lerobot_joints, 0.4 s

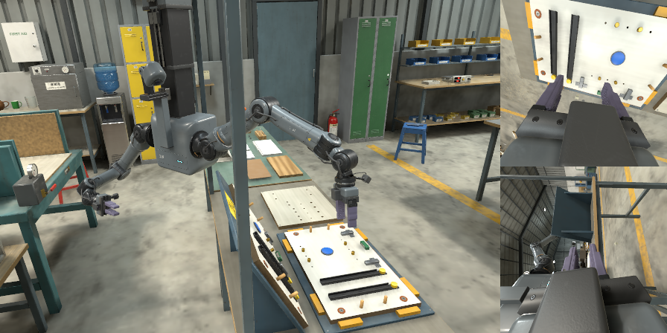R joints 7 43 -19 111 -56 34 109, 379 -84 89, 0 100 0, 20 0 -98, 24. L joints 3 131 -88 68 4 55 52, 80 890 210, 12 15 -98, -66 -72 -19, 74. Torso joints 334. Base. Camera 1062 1237 821, -73 -57 -37, -60 80 -4
{"right_j1.pos": 6.5, "right_j2.pos": 43.5, "right_j3.pos": -18.5, "right_j4.pos": 111.5, "right_j5.pos": -56.2, "right_j6.pos": 33.6, "right_j7.pos": 109.4, "right_grip.pos": 25, "left_j1.pos": 3.0, "left_j2.pos": 130.7, "left_j3.pos": -88.1, "left_j4.pos": 67.6, "left_j5.pos": 4.3, "left_j6.pos": 54.5, "left_j7.pos": 52.3, "left_grip.pos": 78, "t1.pos": 334.3, "forward.pos": 0.0, "left.pos": 0.0, "turn_left.pos": 0.0}

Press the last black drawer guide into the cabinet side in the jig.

{"right_j1.pos": 6.6, "right_j2.pos": 43.5, "right_j3.pos": -18.5, "right_j4.pos": 111.4, "right_j5.pos": -56.2, "right_j6.pos": 33.7, "right_j7.pos": 109.4, "right_grip.pos": 25, "left_j1.pos": 2.9, "left_j2.pos": 131.0, "left_j3.pos": -88.2, "left_j4.pos": 66.8, "left_j5.pos": 4.1, "left_j6.pos": 56.7, "left_j7.pos": 52.3, "left_grip.pos": 100, "t1.pos": 334.2, "forward.pos": 0.0, "left.pos": 0.0, "turn_left.pos": 0.0}
